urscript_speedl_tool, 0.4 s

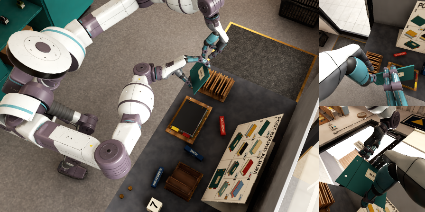R 158 1273 874, 86 48 -17, 51 -80 30, 116, tips 22 -14 152, 30 123 155, 6 123 155. L 202 1233 953, -44 83 -34, -85 -50 -14, 4, tips 21 -40 153, 24 -75 155, 9 -54 88. Base. Camera 2372, -1 87 49, 100 1 0

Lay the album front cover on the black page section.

speedl(in_tool([-0.026, -0.069, 0.022, 0.41, 0.03, 0.25]), a=5) # right
rq_move(38) # right
set_thumb([0.000, 0.000, 0.000]) # right
set_index([0.000, 0.000, 0.000]) # right
set_middle([0.000, 0.000, 0.000]) # right
speedl(in_tool([-0.079, -0.051, -0.083, 0.22, -0.23, 0.43]), a=5) # left
rq_move(250) # left
set_thumb([0.000, 0.000, 0.000]) # left
set_index([-0.001, 0.003, 0.000]) # left
set_middle([0.000, 0.000, 0.009]) # left
set_base([0.000, 0.000, 0.000])
